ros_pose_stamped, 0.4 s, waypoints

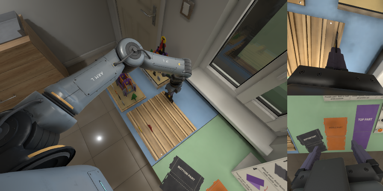R 370 -385 254, 0 0 -100, 0 -100 0, 94. L 606 211 107, 0 0 -100, 99 -15 0, 3. Base. Head 47 63. Camera 203 47 842, 31 34 -89, 74 -68 0
right_pose: {position: {x: 0.3703, y: -0.3851, z: 0.2540}, orientation: {x: -1.000, y: 0.000, z: -0.001, w: 0.001}}
right_gripper: {position: 0.0940}
left_pose: {position: {x: 0.6059, y: 0.2109, z: 0.1074}, orientation: {x: -0.760, y: -0.650, z: -0.002, w: 0.000}}
left_gripper: {position: 0.0030}
base: {forward: 0.0000, left: 0.0000, turn_left: 0.000}
head: {pan: 0.828, tilt: 1.098}

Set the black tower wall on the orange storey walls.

right_pose: {position: {x: 0.3705, y: -0.3851, z: 0.2542}, orientation: {x: -1.000, y: 0.000, z: -0.001, w: 0.001}}
left_pose: {position: {x: 0.5478, y: 0.3126, z: 0.1907}, orientation: {x: -0.759, y: -0.651, z: -0.002, w: 0.000}}
left_gripper: {position: 0.0000}
head: {pan: 0.827, tilt: 1.098}
